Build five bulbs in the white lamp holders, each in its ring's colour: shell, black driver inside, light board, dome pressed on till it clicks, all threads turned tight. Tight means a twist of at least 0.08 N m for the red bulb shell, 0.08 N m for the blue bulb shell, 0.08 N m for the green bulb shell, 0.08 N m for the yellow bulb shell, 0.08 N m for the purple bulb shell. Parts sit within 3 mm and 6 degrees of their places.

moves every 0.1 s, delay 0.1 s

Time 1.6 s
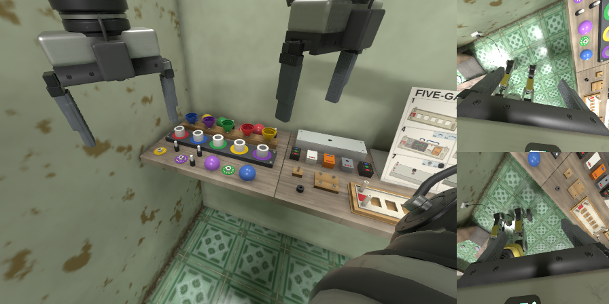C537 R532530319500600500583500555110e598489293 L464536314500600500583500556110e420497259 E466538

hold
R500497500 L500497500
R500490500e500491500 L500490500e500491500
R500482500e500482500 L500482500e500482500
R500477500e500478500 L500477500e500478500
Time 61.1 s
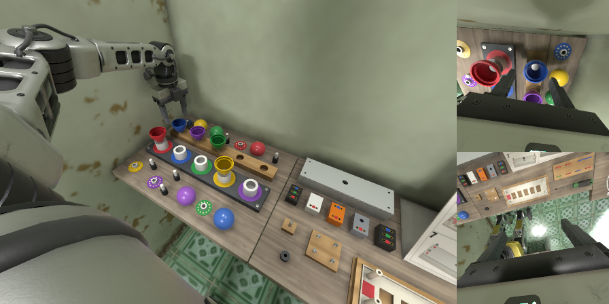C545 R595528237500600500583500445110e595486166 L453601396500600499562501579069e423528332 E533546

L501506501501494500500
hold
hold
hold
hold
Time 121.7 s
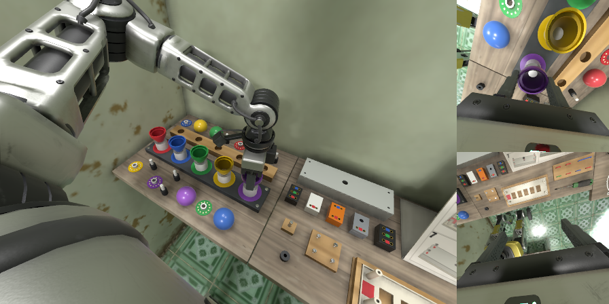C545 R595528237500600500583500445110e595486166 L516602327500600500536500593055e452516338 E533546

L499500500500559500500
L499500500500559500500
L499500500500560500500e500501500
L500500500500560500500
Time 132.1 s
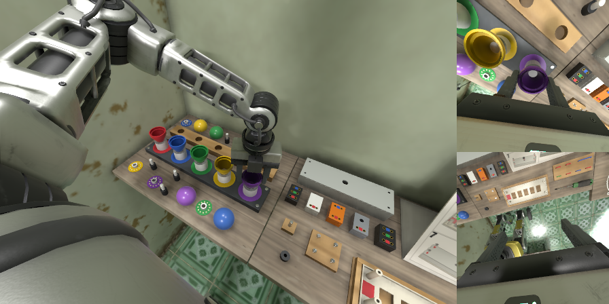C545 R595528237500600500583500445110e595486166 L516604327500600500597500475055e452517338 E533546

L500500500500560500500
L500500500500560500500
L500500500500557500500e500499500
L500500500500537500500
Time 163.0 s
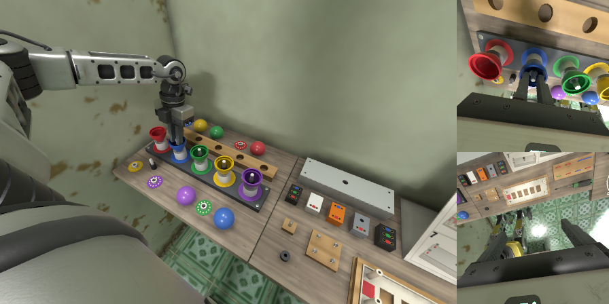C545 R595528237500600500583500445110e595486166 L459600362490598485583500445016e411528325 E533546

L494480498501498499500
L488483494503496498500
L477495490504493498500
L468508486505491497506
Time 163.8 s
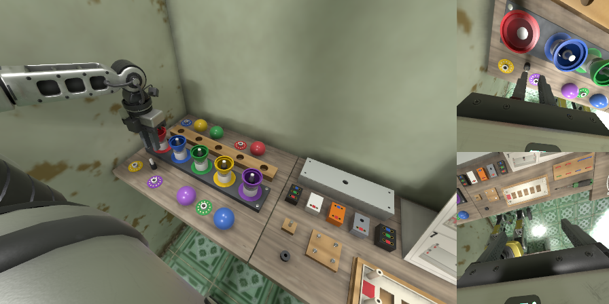C545 R595528237500600500583500445110e595486166 L440601355499600496593500462022e394531308 E533546

L491517496503495499500
L496512499502497499500
L499506500
hold
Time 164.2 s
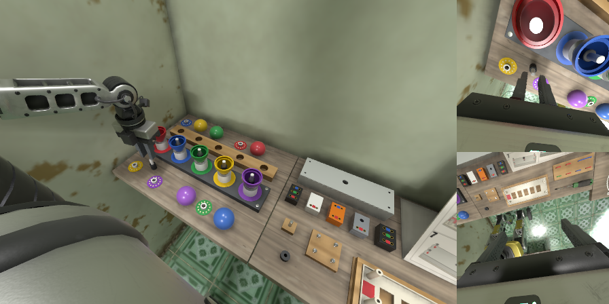C545 R595528237500600500583500445110e595486166 L437608353500600500595500468022e391531302 E533546

hold
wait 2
L500505500
L500511500
L500514500
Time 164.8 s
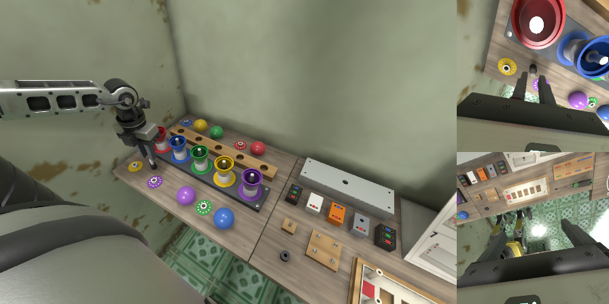C545 R595528237500600500583500445110e595486166 L437609353500600500595500468022e391531303 E533546

L500512500
L500509500
L500505500
hold
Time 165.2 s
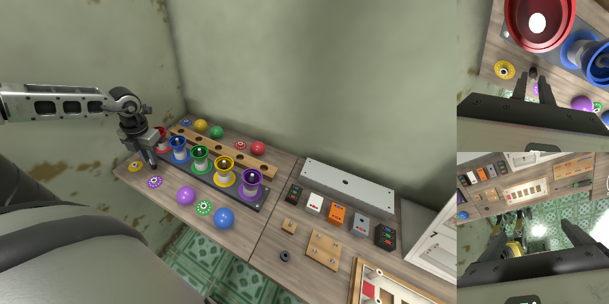C545 R595528237500600500583500445110e595486166 L437614353500600500595500468022e392531304 E533546

hold
L500500500500500500485
hold
hold
hold
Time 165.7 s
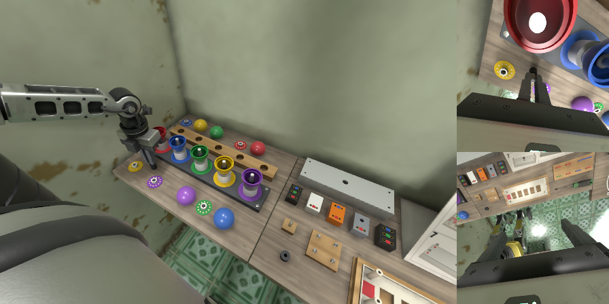C545 R595528237500600500583500445110e595486166 L437614353500600500595500468009e392531305 E533546

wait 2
L500491500
L500479500
L500466502
L501457507
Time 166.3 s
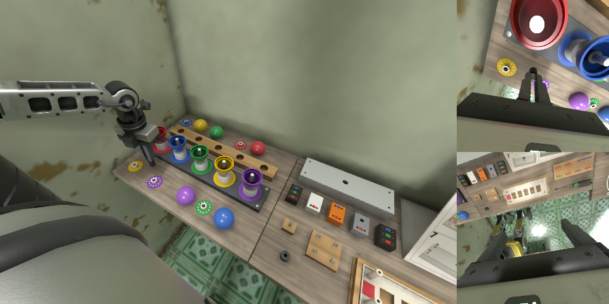C545 R595528237500600500583500445110e595486166 L437608353500600500595500468009e391531303 E533546

L502455514
L503459521
L505469530
L506480537
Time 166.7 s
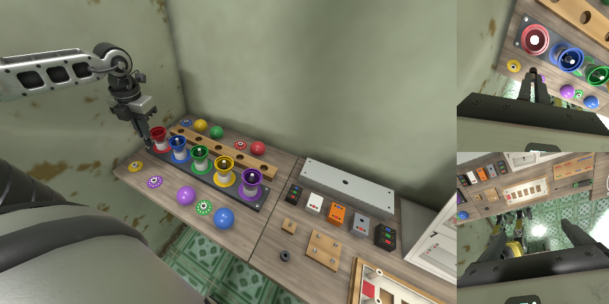C545 R595528237500600500583500445110e595486166 L438590361500600500595500468009e391530304 E533546

L505493535
L504504528
L502509516
L501509506
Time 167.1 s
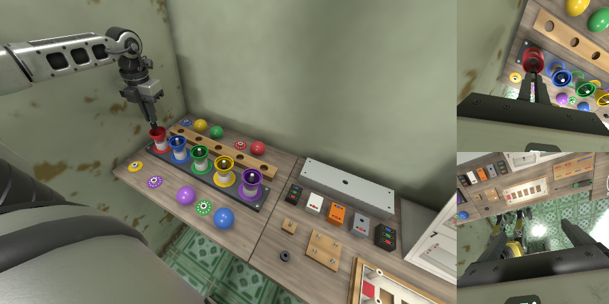C545 R595528237500600500583500445110e595486166 L440588374500600499595500468009e399529314 E533546

L500506502
hold
hold
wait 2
L500506500
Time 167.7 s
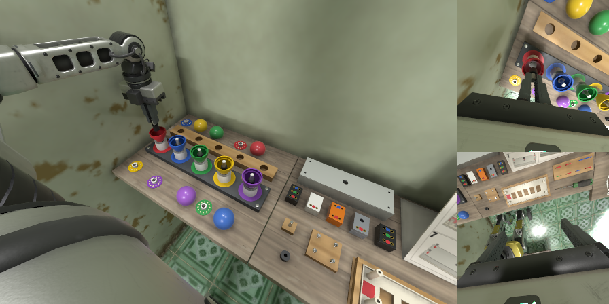C545 R595528237500600500583500445110e595486166 L440590375500600500595500468009e400529315 E533546

L500513500
L500518500
L500519500
L500517500
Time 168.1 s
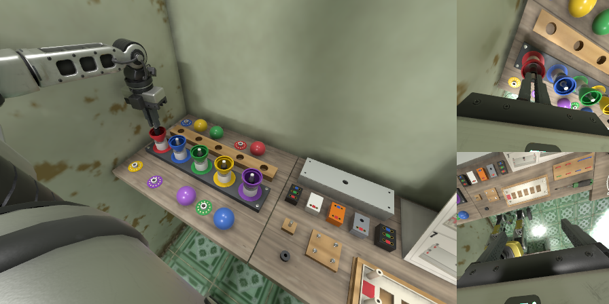C545 R595528237500600500583500445110e595486166 L440594375500600500595500468009e401530316 E533546

L499513500
L499509500
L500505500
L501502500
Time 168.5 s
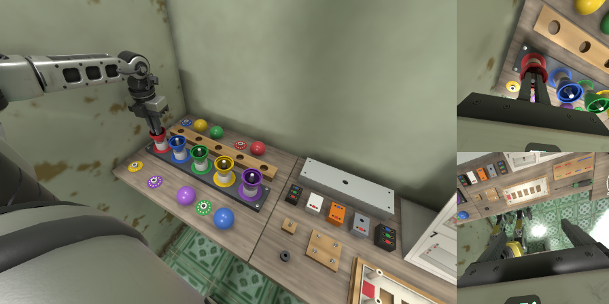C545 R595528237500600500583500445110e595486166 L440600375500600500595500468009e401530316 E533546

hold
L500502500
hold
L500500500
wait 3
L500500500500500500508
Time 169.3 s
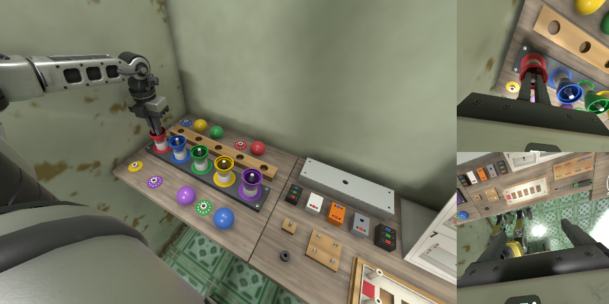C545 R595528237500600500583500445110e595486166 L440601375500600500595500468009e401530316 E533546

hold
hold
hold
L500491500500498500500
L499482498501495500500
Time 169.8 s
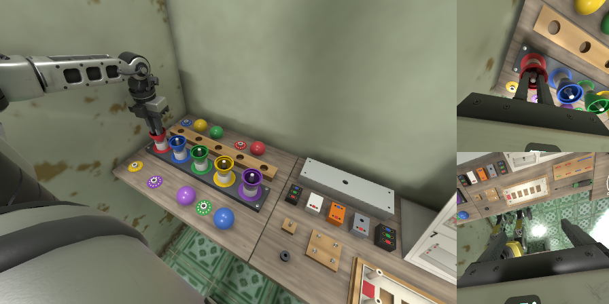C545 R595528237500600500583500445110e595486166 L440600375500600500595500468017e401530316 E533546

L494476493501487500500
L487477488502480500500
L479491480503474500500
L472507472503470500514
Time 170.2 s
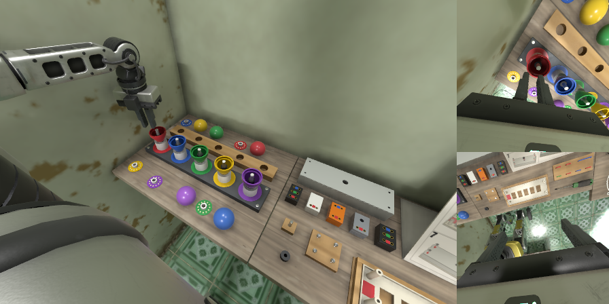C545 R595528237500600500583500445110e595486166 L436591371500600503600500491017e397530312 E533546

L469521469502467500500
L471527471503467500500
L478528478503472501500
L484525484502478501500e494502486
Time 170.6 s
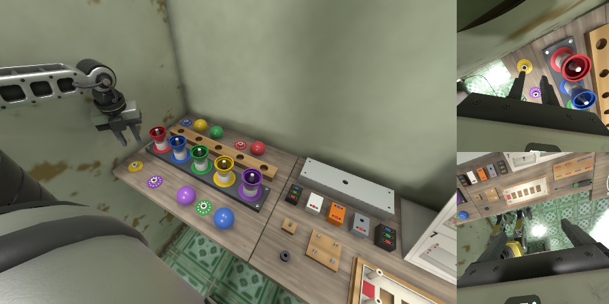C545 R595528237500600500583500445110e595486166 L423600359497600507592500538031e388530297 E533546

L491519491501485500500
L496512496500491500500
L499506499
hold
